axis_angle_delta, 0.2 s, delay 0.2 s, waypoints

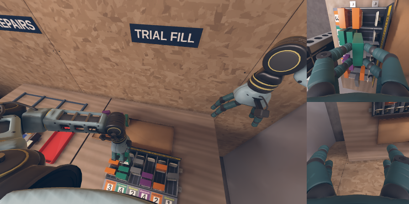R 442 -181 442, 0 0 -100, 0 100 0, 112, tips 19 -66 131, 19 66 131, -19 66 131, -19 -66 131. L 254 214 202, -17 -1 -98, 98 9 -18, 17, tips 19 17 130, 19 -17 130, -19 -17 131, -19 17 131. Base. Head 17 49. Camera 129 23 785, 63 20 -75, 30 -95 0

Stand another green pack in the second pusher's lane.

right position: 0.0 0.0 0.0; rotation: 0.45 -0.87 -0.20 0.1
left position: 0.0 0.0 -0.4; gripper: 0.3; thumb: 0.0 -0.5 -0.1; index: 0.0 0.8 -0.3; middle: 0.0 1.0 -0.3; ring: 0.0 -0.9 -0.3
base: 0.0 0.0 0.0
head: -0.4 0.0
